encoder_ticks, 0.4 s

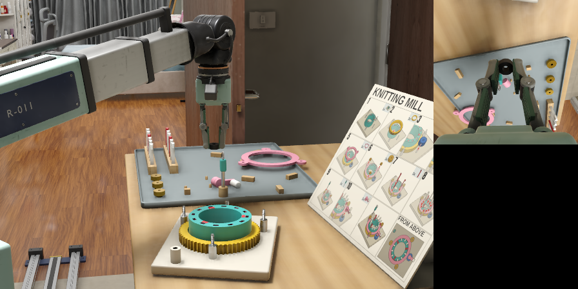R joints -1 99 125 94 0 -99 140, 720 17 156, 0 0 -100, -66 75 0, 19. Torso joints 666. Base. Camera -260 -863 479, 72 64 -24, 66 -75 -1
2032,3176,125,94,2049,920,3646,19,666,0,0,2048

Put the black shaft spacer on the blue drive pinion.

2118,3170,94,64,2046,924,3559,0,666,0,0,2048
